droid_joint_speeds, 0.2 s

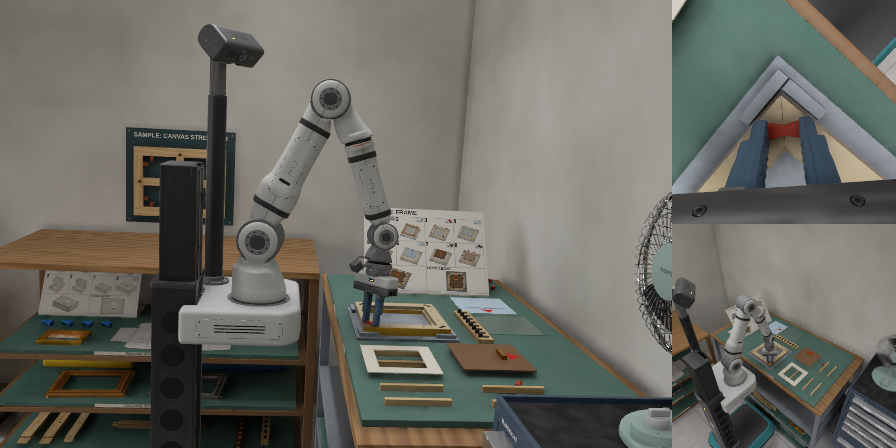R joints 6 19 143 -13 23 -39, 356 -54 59, -9 -8 -99, -71 71 0, 23. Torso joints 525. Base. Camera 115 -1639 567, 8 98 -16, 100 -8 5

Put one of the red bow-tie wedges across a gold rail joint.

[0.00, 0.01, -0.01, 0.01, 0.02, -0.01, 0.66, 0.000, 0.000, 0.000, 0.00]
